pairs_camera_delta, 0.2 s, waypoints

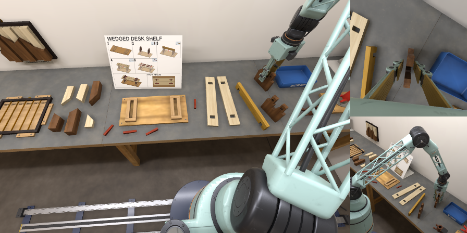R 550 -243 965, 0 50 86, 92 -34 20, 40. Base. Camera 780, 0 -51 -86

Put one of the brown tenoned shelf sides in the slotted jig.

position x=+0 y=+1 z=+0 grip=-31
